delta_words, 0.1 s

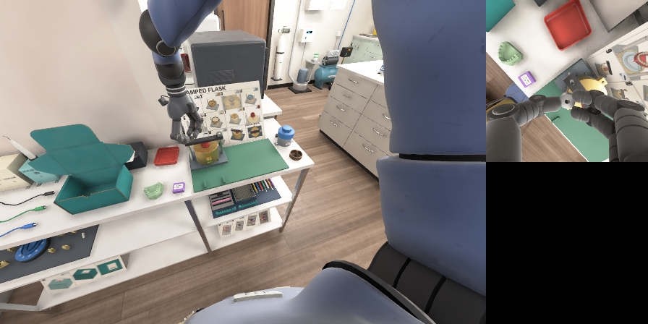R -215 394 534, 0 100 0, 38 0 93, 15, tips 0 -20 159, 15 17 160, -15 17 160. Camera 558, 0 71 71, 100 0 0

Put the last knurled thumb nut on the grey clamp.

R left 4 up 8 away 15 ccw 14 close 14t500512493i500490495m500491495
